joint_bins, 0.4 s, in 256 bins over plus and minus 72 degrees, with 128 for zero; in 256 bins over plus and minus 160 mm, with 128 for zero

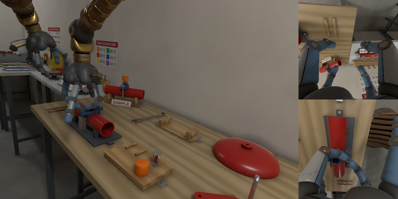R joints 12 68 -127 92 62 -57 -42, 491 42 980, 0 0 -100, -74 67 0, 14, tips 0 -16 163, 146 0 157, 0 17 163, -146 0 158. L joints -63 49 127 123 -16 -75 -120, 500 406 1087, 39 15 -91, -70 69 -19, 110, tips 0 65 179, 64 0 179, 0 -65 179, -65 0 178. Torso joints 722. Base. Camera 199 -593 1238, 69 67 -29, 71 -69 9

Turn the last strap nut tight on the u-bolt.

135 119 137 128 121 118 180 0 128 131 127 121 128 133 128 124 125 134 128 133 128 128 128 128 128 128 128 144 128 128 128 128 128 128 128 128 128 128 128 128 128 128 128 128
